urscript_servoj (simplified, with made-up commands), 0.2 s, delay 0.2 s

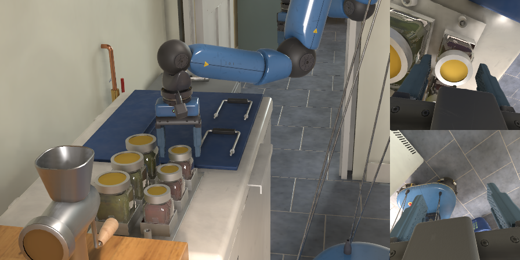R joints 18 15 88 0 -103 -18, 506 -352 85, 0 0 -100, 0 -100 0, 94. L joints 64 9 98 0 -106 -119, 259 580 91, 0 0 -100, -82 -57 0, 70. Torso joints 799. Base. Camera -558 1522 677, 58 -71 -40, -79 -62 -5
right: servoj([0.3096, 0.2625, 1.5375, -0.0002, -1.8003, -0.3095])
right: rq_move(0)
left: servoj([1.1136, 0.1495, 1.7094, -0.0004, -1.8575, -2.0785])
left: rq_move(64)
set_torso([0.799])
set_base([0.000, 0.000, 0.0000])

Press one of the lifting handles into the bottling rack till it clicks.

right: servoj([0.3102, 0.2629, 1.5365, 0.0002, -1.8000, -0.3101])
left: servoj([0.9743, 0.0268, 1.9479, 0.0297, -1.9548, -2.1903])
left: rq_move(159)
